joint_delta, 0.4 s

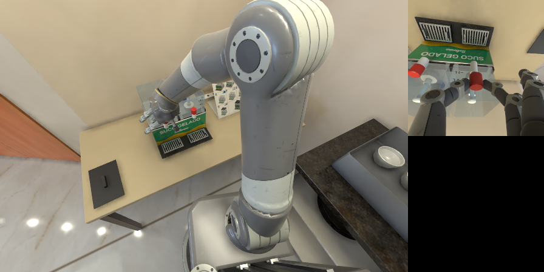R joints -3 18 27 122 -37 18 -59, 566 258 300, 43 21 -88, -37 93 5, 23, tips 0 -24 175, 30 100 175, 0 22 178, -30 99 175. Torso joints 823. Base. Camera 11 146 921, 56 -8 -82, -15 -99 0

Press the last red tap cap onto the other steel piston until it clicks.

R496516494484494501500485t500525489i500500500m500461481r500500500 B500500500
